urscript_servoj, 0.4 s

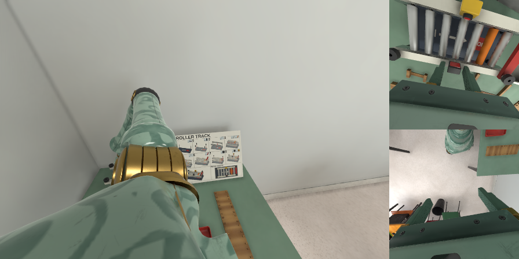R joints 143 33 -102 92 -96 132 -169, 379 -161 1416, 0 0 -100, 0 100 0, 110. L joints -15 100 -105 85 56 43 -78, -113 654 916, 0 0 -100, 100 -4 0, 42. Torso joints 443. Base. Head 72 32. Camera 63 85 1502, 27 81 -53, 95 -31 0
servoj([2.4979, 0.5724, -1.7848, 1.5979, -1.6753, 2.3031, -2.9412]) # right
rq_move(0) # right
servoj([-0.2616, 1.7396, -1.8401, 1.4802, 0.9755, 0.7430, -1.3688]) # left
rq_move(158) # left
set_torso([0.443])
set_base([0.000, 0.000, 0.0000])
set_head([1.2519, 0.5530])

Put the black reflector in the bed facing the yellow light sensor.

servoj([2.4978, 0.5738, -1.7852, 1.5985, -1.6755, 2.3030, -2.9420]) # right
servoj([-0.2690, 1.7839, -1.8496, 1.5157, 0.9609, 0.7653, -1.3758]) # left
rq_move(123) # left
set_base([0.000, 0.000, -0.0002])
set_head([1.2509, 0.5532])
